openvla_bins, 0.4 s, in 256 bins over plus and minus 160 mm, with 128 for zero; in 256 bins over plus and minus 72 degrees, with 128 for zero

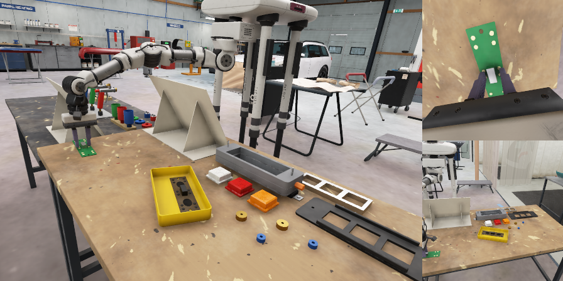R -504 10 980, -5 93 35, -80 17 -58, 31. Base. Camera 407, 6 -93 -36

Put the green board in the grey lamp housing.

128 128 128 128 129 128 21 128 128 128
